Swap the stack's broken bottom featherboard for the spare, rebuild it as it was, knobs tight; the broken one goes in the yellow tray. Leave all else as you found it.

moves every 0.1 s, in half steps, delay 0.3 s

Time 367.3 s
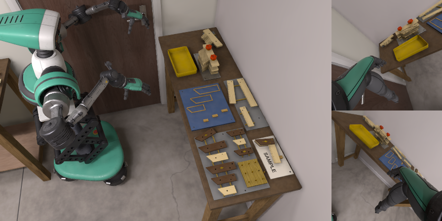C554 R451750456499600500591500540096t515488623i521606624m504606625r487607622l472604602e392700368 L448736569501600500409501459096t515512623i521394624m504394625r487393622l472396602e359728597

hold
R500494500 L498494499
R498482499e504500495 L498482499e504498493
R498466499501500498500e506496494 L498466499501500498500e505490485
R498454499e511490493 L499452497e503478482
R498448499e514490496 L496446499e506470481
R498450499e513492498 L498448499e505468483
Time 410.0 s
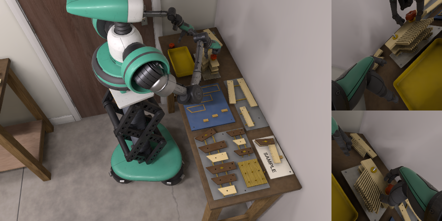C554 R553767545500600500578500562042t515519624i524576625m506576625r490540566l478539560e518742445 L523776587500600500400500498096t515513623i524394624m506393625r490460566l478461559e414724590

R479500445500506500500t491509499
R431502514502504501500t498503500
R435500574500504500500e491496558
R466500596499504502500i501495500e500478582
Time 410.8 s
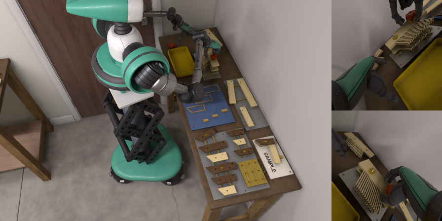C554 R553767546500600500583500556042t514519624i524575625m506576625r490540566l478539560e520740446 L523776587500600500400500498096t515513623i524394624m506393625r490460566l478461559e414724590

R476500449501506498500t491509499
R431502519500504500500t498503499
R442500578500504500500
R469500601499504502500e493480590
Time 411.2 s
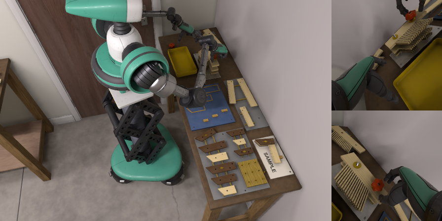C554 R562767532500600501585500552042t515517625i524574625m506575625r490540566l478539560e522740439 L523776587500600500400500499096t515513623i524394624m506393625r490460566l478461559e414724590

R484498572i500494500
R496496526i500499500
hold
hold
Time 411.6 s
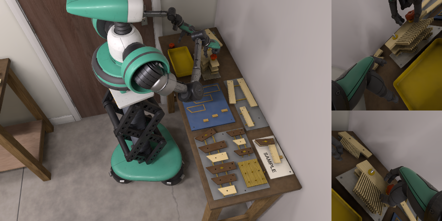C554 R553767546500600500587500549041t514519624i524576625m506576625r490540566l478539560e519741448 L523776587500600500400500498096t515513623i524394624m506393625r490460566l478461559e414724590

hold
hold
R499500504
L499500502
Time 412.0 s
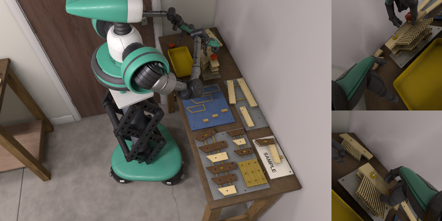C554 R553767547500600500587500549041t514519624i524575625m506575625r490540566l478539560e519739452 L523776587500600500400500498096t515513623i524394624m506393625r490460566l478461559e414724590

hold
R500500500
hold
hold
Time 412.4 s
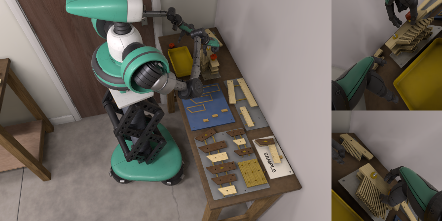C554 R553767548500600500587500549041t514519624i524575625m506575625r490540566l478539560e519739452 L522776587500600500400500498096t515513623i524394624m506393625r490460566l478461559e414724590

R539498476500502500500
R570498448500504500500
R557500417500506500500
R516500407t496502500
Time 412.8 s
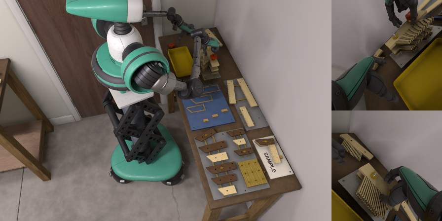C554 R553767548500600500587500549041t514519624i524575625m506575625r490540566l478539560e519739452 L523776587500600500400500498096t515513623i524394624m506393625r490460566l478461559e414724590

R471500451499506497500t491509500
R434502524500506500500
R450500581500506500500t500501500e486492571
R484500598499504502500
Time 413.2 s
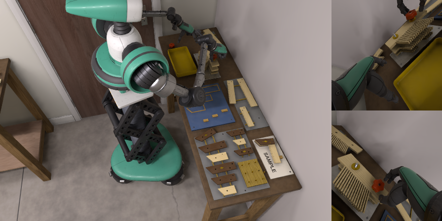C554 R561767532500600501589500545043t516517624i524575625m506575625r490540566l478539560e521741440 L522776587500600500400500499096t515513623i524394624m506393625r490460566l478461559e414724590

R528498546500504500500t501499500i500495500
R561498471500504500500i500499500
R547498414500504500500
R509500402500506500500
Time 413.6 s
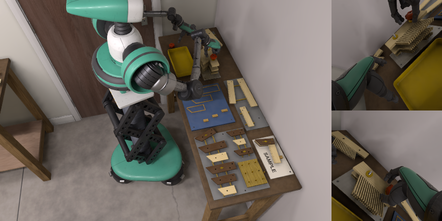C554 R555767546500600500591500542041t515519624i524576625m506575625r490540566l478539560e519740451 L523776587500600500400500498096t515513623i524394624m506393625r490460566l478461559e414724590

R468500455501506498500t491508499 L501498496
R436502531500504500500e484506526
R454500586498506499500t499501500e489486576
R492500600499504502500
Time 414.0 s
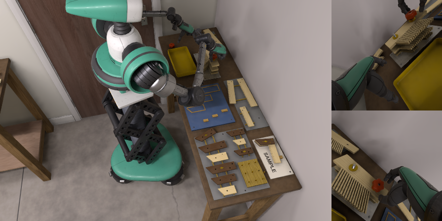C554 R561767532500600501593500538043t516517625i524575625m506575625r490540566l478539560e521741442 L523776587500600500400500499096t515513623i524394624m506393625r490460566l478461559e414724590

R533500544499504502500i500495499
R561496466500504500500i500499500
R540498412501504498500
R501498402501506498500
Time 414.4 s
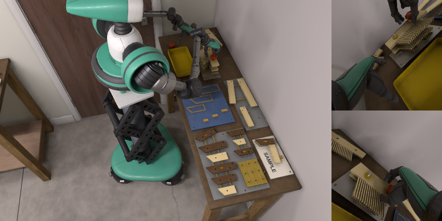C554 R555767547499600500594500534042t515519624i524576625m506575625r490540566l478539560e518740453 L523776588500600500400500498096t515513623i524394624m506393625r490460566l478461559e414724590

R465500458500506500500t493510499
R441502536499506502500t499503500
R462500589500506500500
R495500597500504500500e497466585
